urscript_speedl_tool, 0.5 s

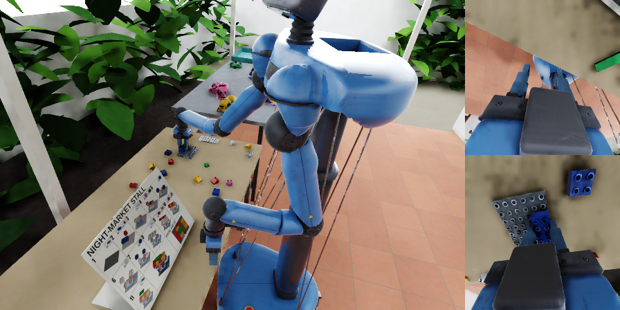R -258 869 1383, 0 100 0, -96 0 30, 30. L -26 811 591, 0 100 0, -1 0 100, 50. Base. Camera 898, 3 55 83, 100 -5 0

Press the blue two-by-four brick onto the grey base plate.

speedl(in_tool([0.000, 0.000, 0.023, 0.00, 0.00, 0.00]), a=5) # right
rq_move(255) # right
speedl(in_tool([0.000, 0.000, 0.000, 0.00, 0.00, 0.00]), a=5) # left
rq_move(120) # left
set_base([-0.001, 0.000, -0.001])
